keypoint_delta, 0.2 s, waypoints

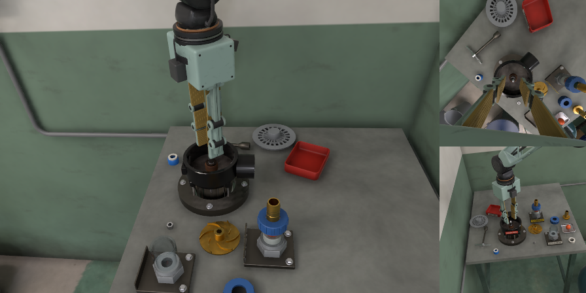R -53 476 636, 0 100 0, 51 0 -86, 44. Camera 1426, -4 61 79, 100 6 0

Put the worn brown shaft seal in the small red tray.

R500522499504499496499499506
